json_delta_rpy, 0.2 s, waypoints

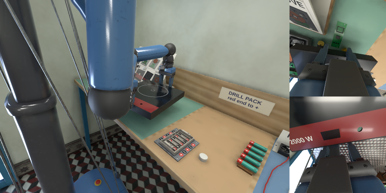R 210 -19 974, -8 -2 -100, 27 -96 0, 60. L 562 79 980, 7 2 -100, 27 -96 0, 60. Base. Camera -68 -540 1295, 54 72 -43, 82 -57 7

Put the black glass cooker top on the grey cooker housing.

{"right": {"position": {"x": 8.7, "y": 4.5, "z": 4.2}, "rotation": {"roll": 0.8, "pitch": -1.7, "yaw": -0.2}}, "left": {"position": {"x": -10.7, "y": -1.9, "z": -2.3}, "rotation": {"roll": -0.3, "pitch": 1.8, "yaw": -0.4}}, "base": {"forward": -3.1, "left": 8.6, "turn_left": -0.2}}
